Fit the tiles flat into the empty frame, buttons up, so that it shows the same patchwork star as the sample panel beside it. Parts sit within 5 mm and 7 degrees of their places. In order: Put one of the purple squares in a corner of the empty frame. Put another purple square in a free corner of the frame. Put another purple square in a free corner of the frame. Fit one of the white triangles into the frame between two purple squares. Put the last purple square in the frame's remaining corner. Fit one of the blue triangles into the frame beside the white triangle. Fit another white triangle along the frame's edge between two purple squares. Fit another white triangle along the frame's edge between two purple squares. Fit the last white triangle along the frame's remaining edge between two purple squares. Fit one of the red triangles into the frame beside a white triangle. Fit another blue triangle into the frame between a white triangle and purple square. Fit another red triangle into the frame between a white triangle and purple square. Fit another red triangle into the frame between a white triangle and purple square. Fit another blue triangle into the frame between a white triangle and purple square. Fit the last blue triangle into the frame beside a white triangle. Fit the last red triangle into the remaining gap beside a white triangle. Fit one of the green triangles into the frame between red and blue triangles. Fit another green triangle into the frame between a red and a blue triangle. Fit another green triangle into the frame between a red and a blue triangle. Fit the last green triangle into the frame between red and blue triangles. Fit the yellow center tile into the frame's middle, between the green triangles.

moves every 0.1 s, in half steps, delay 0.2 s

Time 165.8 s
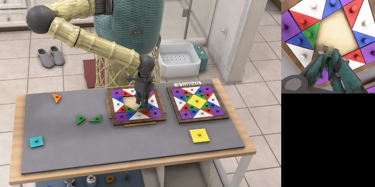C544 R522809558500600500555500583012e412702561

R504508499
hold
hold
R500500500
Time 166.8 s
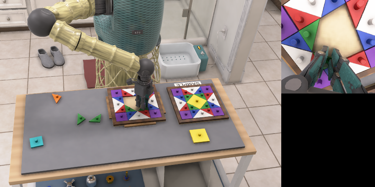C544 R522813557500600500555500583015e413704560

hold
R500488502
R500468502e491490507
R486458496500502502500
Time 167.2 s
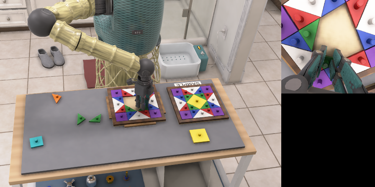C544 R522812557500600500555500583019e413703560

R460466486502506500500
R433480476502508500521
R410488468500510500500
R398494466500510500500
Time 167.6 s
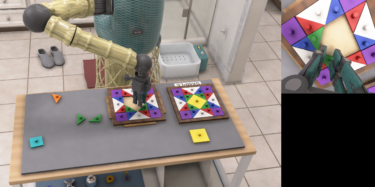C544 R514805555500600500558500581023e403701565

R396498466500508500500e402520548
R396500464500508502500e408522549
R396502464500510502500
R398502464500510502500
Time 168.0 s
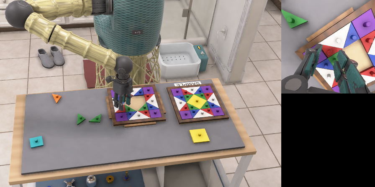C544 R492804547500600500564500577040e382704575

R402504467500510500500
R415510471500508500500
R433518477500508502500
R460516486500506502500
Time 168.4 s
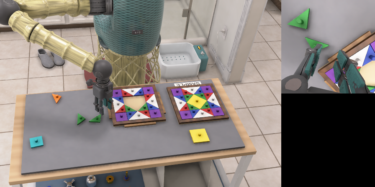C544 R471805540501600501569499572040e366709586

R485508494
hold
hold
hold
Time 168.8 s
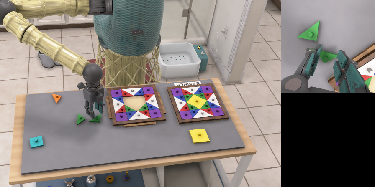C544 R466807538500600501571500571040e363711588

R500512500498502502490
R498524500498502502487
R498528502e501516494
R500526500e501516494
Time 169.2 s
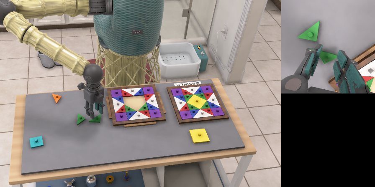C544 R465810537499600500571501570028e364711588

R502518500
R502510500
hold
hold
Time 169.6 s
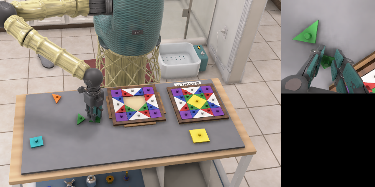C544 R465814537499600500571501570027e364713587

R500500500500500500473
hold
hold
hold
